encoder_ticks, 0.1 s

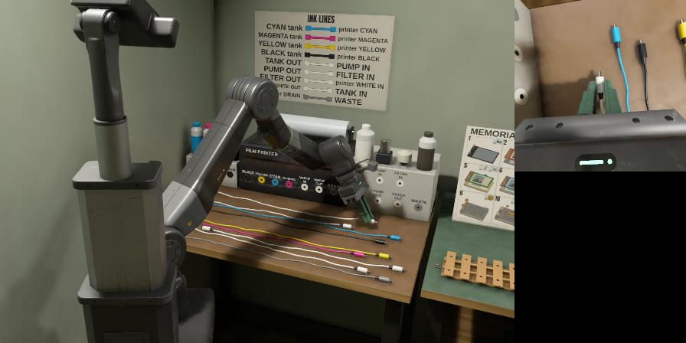R joints 45 55 67 -36 55 94, 414 -575 36, -24 -44 -87, -88 47 1, 11. Torso joints 365. Camera -968 -224 737, 93 -1 -37, -1 -100 0
2556,2675,2811,1636,2669,3115,11,365

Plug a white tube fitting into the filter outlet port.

2565,2640,2823,1646,2642,3018,0,365
